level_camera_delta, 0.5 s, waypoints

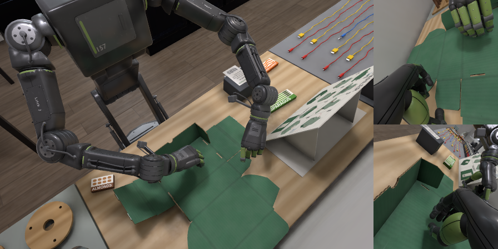R -69 768 382, 11 99 10, 76 -15 63, 8, tips 16 38 122, 21 60 124, 4 63 124, -12 65 122, -28 67 109. L 137 764 409, -5 100 -9, 35 10 93, 30, tips 16 -16 107, 16 -78 107, 6 -44 75, -10 -40 66, -21 -39 59. Base. Camera 807, -8 81 58, 99 10 0

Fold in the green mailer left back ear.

R507499498502501498512t499491503i500505501m500502501r500500500l500500500 L503517490500504499499t500500500i500500500m501500500r500500500l501500500
